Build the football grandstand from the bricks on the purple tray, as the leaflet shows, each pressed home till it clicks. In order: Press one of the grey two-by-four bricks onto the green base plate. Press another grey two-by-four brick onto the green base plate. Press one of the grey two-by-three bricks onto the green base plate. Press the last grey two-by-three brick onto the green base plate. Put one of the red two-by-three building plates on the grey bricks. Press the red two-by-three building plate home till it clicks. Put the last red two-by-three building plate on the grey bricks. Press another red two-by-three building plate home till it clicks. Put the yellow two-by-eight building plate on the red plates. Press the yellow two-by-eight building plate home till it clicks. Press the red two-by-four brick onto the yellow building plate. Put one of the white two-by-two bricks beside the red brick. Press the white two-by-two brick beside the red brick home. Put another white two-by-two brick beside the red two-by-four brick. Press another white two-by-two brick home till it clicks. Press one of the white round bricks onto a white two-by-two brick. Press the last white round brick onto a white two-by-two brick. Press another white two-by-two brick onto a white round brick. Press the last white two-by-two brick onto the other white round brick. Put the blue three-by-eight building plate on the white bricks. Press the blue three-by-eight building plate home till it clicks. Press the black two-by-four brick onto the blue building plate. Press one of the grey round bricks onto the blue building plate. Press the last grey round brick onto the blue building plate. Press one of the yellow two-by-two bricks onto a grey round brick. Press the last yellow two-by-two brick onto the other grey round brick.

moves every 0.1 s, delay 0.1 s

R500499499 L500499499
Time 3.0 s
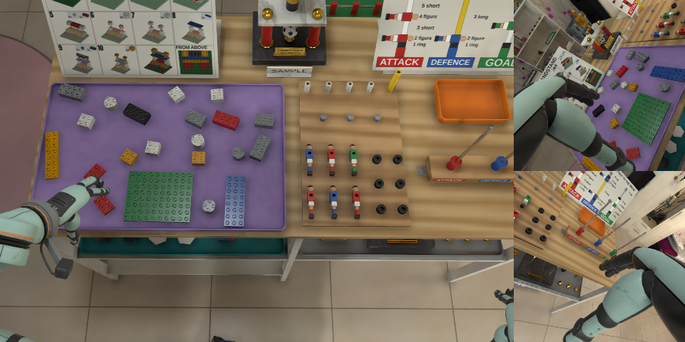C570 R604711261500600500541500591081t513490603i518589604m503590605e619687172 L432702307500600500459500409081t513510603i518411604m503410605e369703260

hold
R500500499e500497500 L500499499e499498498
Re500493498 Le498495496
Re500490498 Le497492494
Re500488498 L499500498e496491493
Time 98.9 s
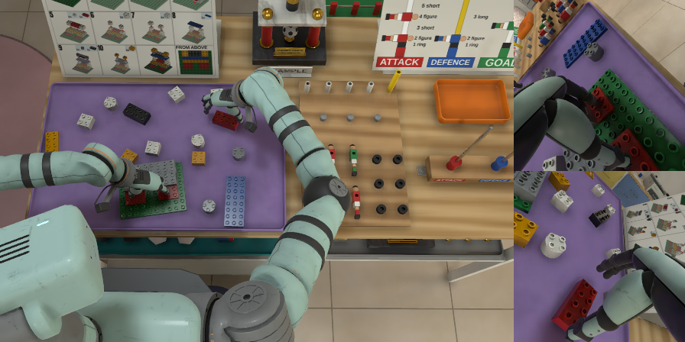C570 R485772390500600500407500536076t513495604i520584605m505584605e538721318 L441777340485599498402485485049t513503605i512420606m505464562e354719324

L499506499
L499502499500500502500i501497499
L499498498500500501500
L500489498
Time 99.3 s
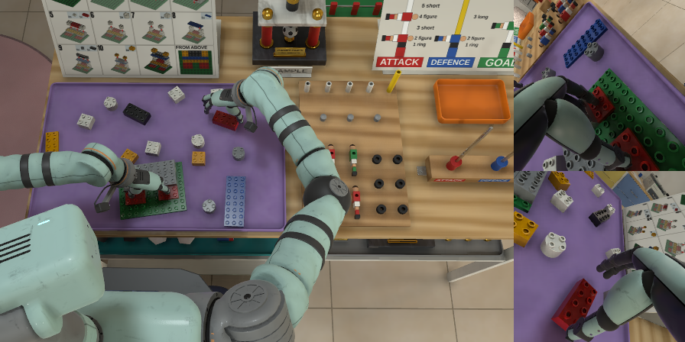C570 R485772390500600500407500536076t513495604i520584605m505584605e538721318 L441777340485599499402485485049t513503605i513419605m505464562e354719324

L500481498500500501500
L500485499i499500500
Li499501501
L500498499
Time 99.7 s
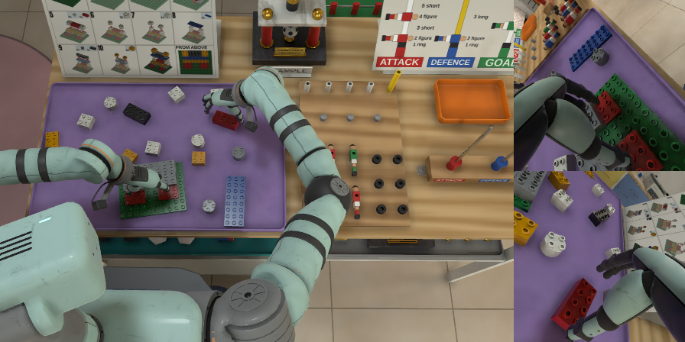C570 R485772390500600500407500536076t513495604i520584605m505584605e539721318 L441772340485599499402485485050t513503605i513417605m505464562e353716325

hold
L499498499i500501500
L495495500500498500500
L488492502500495500500
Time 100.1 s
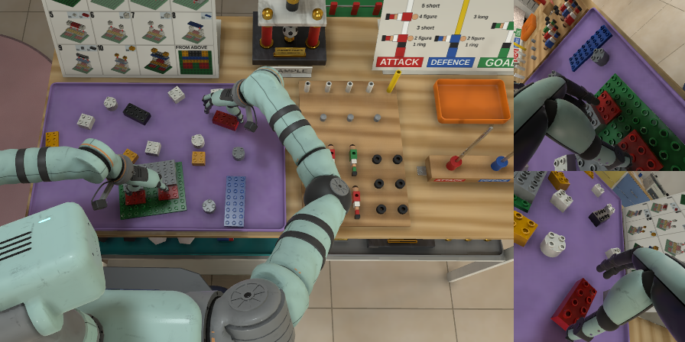C570 R485772390500600500407500536076t513495604i520584605m505584605e539721318 L440772340485599498402485485049t513503605i512418606m505464562e353715325

L477492505500490501500
L467493508500485502500
L462495509499483503500
L460496510498482503500
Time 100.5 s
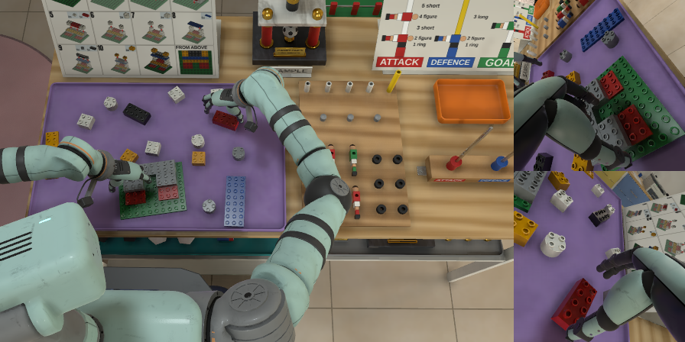C570 R485772390500600500407500536076t513495604i520584605m505584605e539721318 L431769342484599496406483470049t513503605i512418605m505464562e345712322

L459497511499482503500
L459498511499482503500
L459499510498482502500
L459499510498482502500
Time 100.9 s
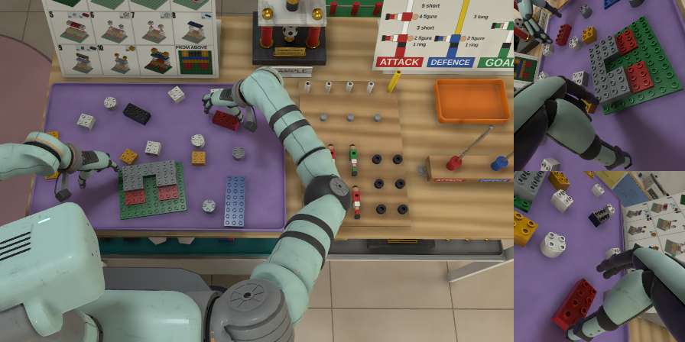C570 R485772390500600500407500536076t513495604i520584605m505584605e538721318 L410768348482598488421478443049t513503605i512418605m505464562e334706315

L459500511498481503500
L459500511498482503500
L459501510498482502500
L460502510498482502500
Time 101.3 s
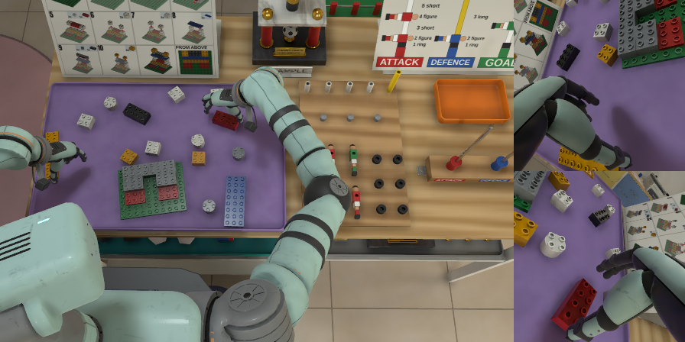C570 R485772390500600500407500536076t513495604i520584605m505584605e538721318 L392768353484597480441474424049t513503605i512418605m505464562e325701307

L462502510498483502500
L465503509498484501500
L474504506498488501500
L484504503499493501500
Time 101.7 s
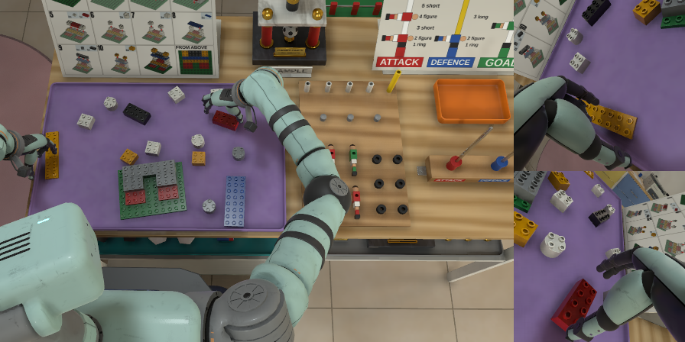C570 R485772390500600500407500536076t513495604i520584605m505584605e538721318 L375770357488595472462470412049t513503605i512418605m505464562e321697301

L493502501500497501500
hold
hold
hold
hold
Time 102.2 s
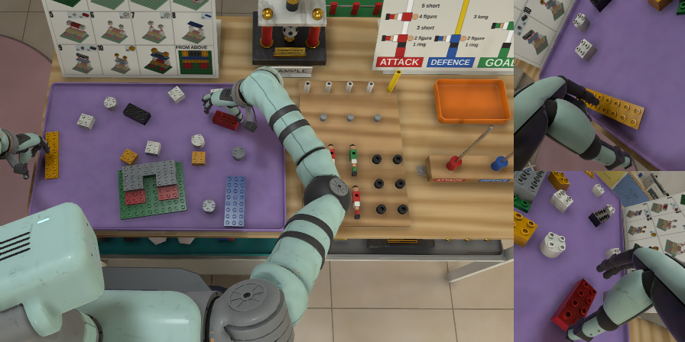C570 R485772390500600500407500536076t513495604i520584605m505584605e538721318 L372772358489595471466469411049t513503605i512418605m505464562e320697300

L501502500
L501506500
L500508499
L500508499
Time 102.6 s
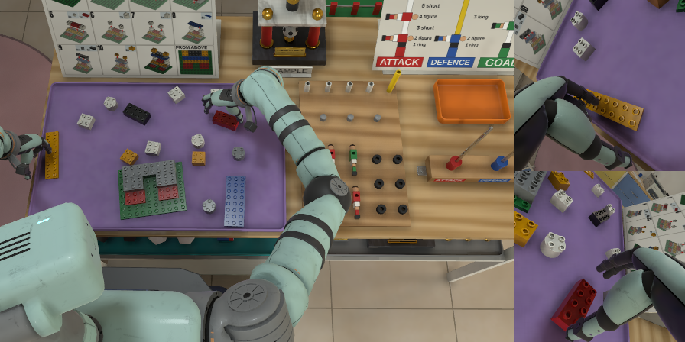C570 R485772390500600500407500536076t513495604i520584605m505584605e538721318 L373773358489595471466469411049t513503605i512418605m505464562e321698300

L500506500
L501504499
L504501497
L507499496
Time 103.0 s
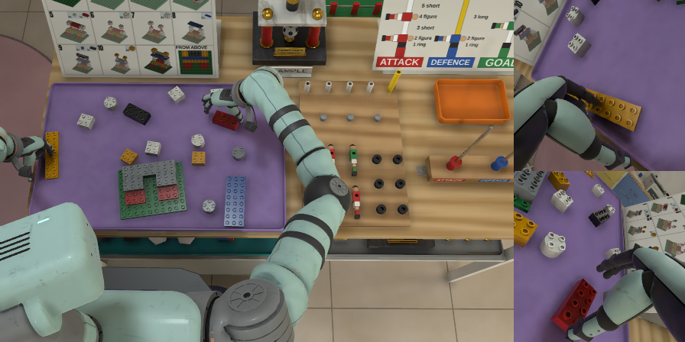C570 R485772390500600500407500536076t513495604i520584605m505584605e538721318 L373777358489595471466469411049t513503605i512418605m505464562e321700301

L511499494
L514499493
L516499492i501501500
L516499492
